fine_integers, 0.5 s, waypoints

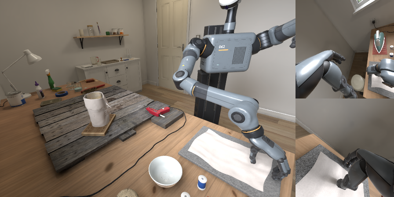R 681 -106 792, 0 1 -100, 70 71 1, 48, tips 17 14 124, 26 78 125, 6 79 124, -15 79 121. L 606 -26 1205, 0 0 -100, -100 0 0, 96, tips 17 13 122, 29 -106 123, 6 -107 125, -18 -107 121. Camera 1055 -509 1256, -91 -4 -41, -2 100 -6
68093,-10585,79204,11915,29059,101,4792,1728,1423,12361,2642,7848,12468,560,7883,12440,-1549,7930,12079,60613,-2611,120464,22220,-22205,-7,9600,1685,1263,12196,2906,-10597,12349,560,-10689,12460,-1799,-10703,12098

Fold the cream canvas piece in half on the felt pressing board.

68171,-10502,78852,11921,29058,102,4822,1719,1448,12303,2616,7873,12469,560,7982,12440,-1556,7909,12076,60597,-2647,120470,22215,-22210,-7,9600,1684,1263,12196,2906,-10597,12349,560,-10689,12459,-1799,-10703,12098
